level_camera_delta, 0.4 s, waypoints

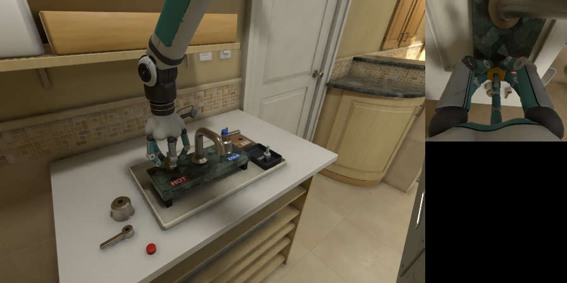R -125 354 499, 0 100 0, -17 0 -99, 29, tips 0 -23 146, 21 -7 146, 12 18 146, -13 19 146, -23 -8 146. Base. Camera 469, 0 51 86, 100 0 0

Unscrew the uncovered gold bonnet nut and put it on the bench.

R500497500500413500485t500521488i474507483m483476482r514475482l527512482 B499500500
